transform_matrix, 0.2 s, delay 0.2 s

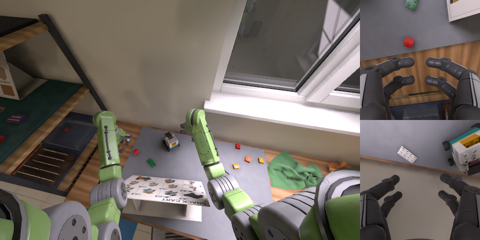R 580 -98 171, 36 -1 -93, 2 100 0, 74, tips 18 -45 147, 18 45 147, -18 45 147, -18 -45 146. L 493 311 161, 0 0 -100, -89 46 0, 18, tips 19 17 131, 18 -17 130, -18 -17 130, -18 17 130. Base. Camera 108 -3 885, 61 -3 -79, -5 -100 0
right matrix: -0.932 0.023 0.362 0.580 0.020 1.000 -0.011 -0.098 -0.362 -0.003 -0.932 0.171; gripper: 0.074; thumb: 0.018 -0.045 0.147; index: 0.018 0.045 0.147; middle: -0.018 0.045 0.147; ring: -0.018 -0.045 0.146
left matrix: -0.459 -0.888 -0.003 0.493 -0.888 0.459 0.004 0.311 -0.003 0.004 -1.000 0.161; gripper: 0.018; thumb: 0.019 0.017 0.131; index: 0.018 -0.017 0.130; middle: -0.018 -0.017 0.130; ring: -0.018 0.017 0.130
base: 0.000 0.000 0.000

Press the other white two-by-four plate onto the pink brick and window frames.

right matrix: -0.799 0.490 0.350 0.594 0.448 0.872 -0.198 -0.124 -0.402 -0.001 -0.916 0.119
left matrix: -0.459 -0.888 -0.003 0.493 -0.888 0.459 0.005 0.311 -0.003 0.004 -1.000 0.161; thumb: 0.019 0.017 0.130; middle: -0.018 -0.016 0.130
